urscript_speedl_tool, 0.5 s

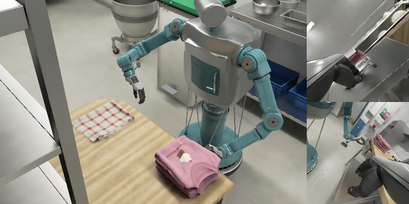R -79 1077 1387, 3 100 -5, 53 -5 -85, 45, tips 15 17 125, 21 77 126, 4 77 126. L 219 1143 993, -73 16 -66, 12 99 11, 0, tips 14 -44 123, 17 -52 124, 4 -48 123. Base. Camera 1848, 0 62 78, 100 0 0

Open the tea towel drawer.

speedl(in_tool([0.000, 0.000, 0.000, 0.00, 0.00, 0.00]), a=5) # right
rq_move(137) # right
set_thumb([0.000, 0.000, 0.000]) # right
set_index([0.000, 0.000, 0.000]) # right
set_middle([0.000, 0.000, 0.000]) # right
speedl(in_tool([-0.001, 0.011, -0.070, 0.00, 0.00, 0.00]), a=5) # left
rq_move(255) # left
set_thumb([0.000, 0.000, 0.000]) # left
set_index([0.000, 0.000, 0.000]) # left
set_middle([0.000, 0.000, 0.000]) # left
set_base([0.000, 0.000, 0.000])
